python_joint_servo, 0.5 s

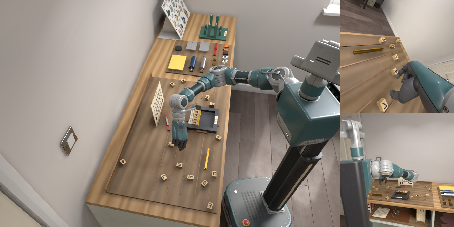R joints 55 46 -56 96 92 -69 -63, 540 -99 948, 21 3 -98, -12 99 0, 23, tips 15 20 124, 15 73 125, 6 44 74, -10 40 66, -21 39 59. Torso joints 737. Base. Camera 670 630 2030, -8 -65 -75, -99 15 -2
arm.servo_j([0.952, 0.797, -0.974, 1.668, 1.606, -1.209, -1.103])
arm.gripper.move(0.023)
arm.move_thumb(0.015, 0.020, 0.124)
arm.move_index(0.015, 0.073, 0.125)
arm.move_middle(0.006, 0.044, 0.074)
arm.move_ring(-0.010, 0.040, 0.066)
arm.move_little(-0.021, 0.039, 0.059)
torso.move(0.737)
base.move(0.000, 0.000, 0.000)

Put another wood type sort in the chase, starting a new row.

arm.servo_j([1.142, 0.297, -1.036, 0.996, 1.628, -1.367, -1.505])
arm.move_ring(-0.010, 0.040, 0.065)
